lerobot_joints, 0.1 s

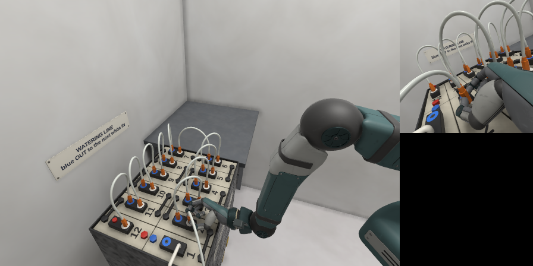R joints -62 72 104 -75 69, 320 571 902, -15 92 -37, 96 23 17, 2, tips 18 34 107, 18 57 108, 7 45 63. Torso joints 744. Base. Camera -50 584 1479, 83 -13 -54, -16 -99 -1
{"j1.pos": -62.2, "j2.pos": 71.7, "j3.pos": 104.1, "j4.pos": -74.6, "j5.pos": 68.5, "grip.pos": 2, "thumb_x.pos": 18.1, "thumb_y.pos": 34.5, "thumb_z.pos": 106.6, "index_x.pos": 18.4, "index_y.pos": 57.2, "index_z.pos": 108.0, "middle_x.pos": 6.7, "middle_y.pos": 45.1, "middle_z.pos": 62.9, "t1.pos": 744.5, "forward.pos": 0.0, "left.pos": 0.0, "turn_left.pos": 0.0}

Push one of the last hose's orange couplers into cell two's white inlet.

{"j1.pos": -62.1, "j2.pos": 72.4, "j3.pos": 103.4, "j4.pos": -74.5, "j5.pos": 68.5, "grip.pos": 0, "thumb_x.pos": 22.1, "thumb_y.pos": 61.5, "thumb_z.pos": 87.4, "index_x.pos": 24.9, "index_y.pos": 32.2, "index_z.pos": 88.9, "middle_x.pos": 6.7, "middle_y.pos": 44.9, "middle_z.pos": 63.1, "t1.pos": 744.5, "forward.pos": 0.0, "left.pos": 0.0, "turn_left.pos": 0.0}
